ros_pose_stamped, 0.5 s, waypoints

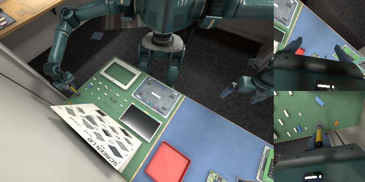R 466 -515 95, 0 0 -100, 92 -40 0, 19. L 436 368 292, 0 0 -100, 0 100 0, 110. Base. Camera 755 20 802, -45 -15 -88, -23 97 -4
right_pose: {position: {x: 0.4660, y: -0.5153, z: 0.0950}, orientation: {x: -0.837, y: -0.546, z: 0.001, w: 0.002}}
right_gripper: {position: 0.0194}
left_pose: {position: {x: 0.4365, y: 0.3680, z: 0.2917}, orientation: {x: 0.000, y: -1.000, z: 0.000, w: 0.001}}
left_gripper: {position: 0.1100}
base: {forward: 0.0000, left: 0.0000, turn_left: 0.000}

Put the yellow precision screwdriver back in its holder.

right_pose: {position: {x: 0.4659, y: -0.5153, z: 0.0910}, orientation: {x: -0.838, y: -0.546, z: -0.001, w: 0.001}}
right_gripper: {position: 0.0000}
left_pose: {position: {x: 0.4363, y: 0.3680, z: 0.2919}, orientation: {x: 0.000, y: -1.000, z: 0.000, w: 0.001}}
